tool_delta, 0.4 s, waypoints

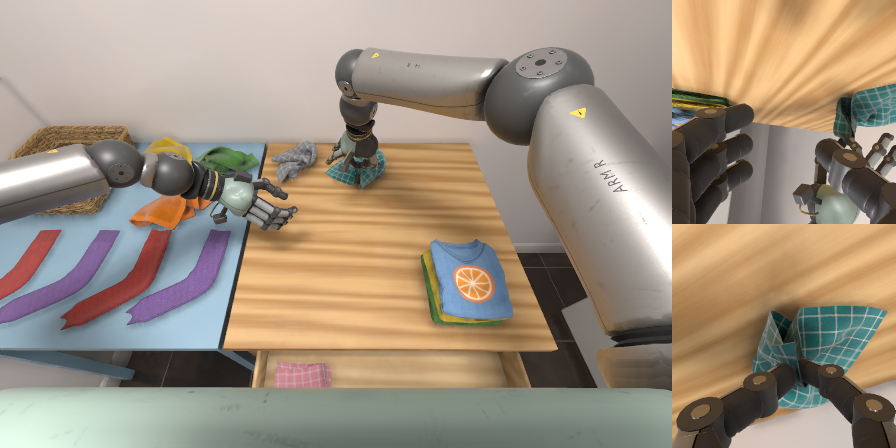R 70 536 584, 10 95 29, -91 -3 42, 0, tips 0 0 140, 23 90 139, 0 15 148, -23 89 139. L -122 496 405, 76 62 20, -26 1 97, 44, tips 0 32 145, 23 -30 147, 0 -30 147, -23 -30 147. Base. Head 0 54. Camera 1445, 0 82 58, 100 0 0

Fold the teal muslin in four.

R500500500500500500500t500503498i500500500m500496499r500500500 L500500500500500500501t500500500i500499500m500500500r500500500 B500500500 E500500
